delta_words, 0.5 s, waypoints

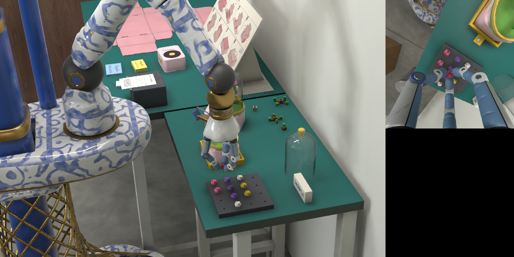R 27 962 1373, 0 100 0, 97 0 25, 12, tips 0 -15 146, 13 7 147, -12 6 147. Base. Camera 1053, -3 53 85, 100 5 0

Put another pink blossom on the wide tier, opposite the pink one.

R right 19 up 67 away 108 ccw 35 close 12t500503499i495497497m504498498
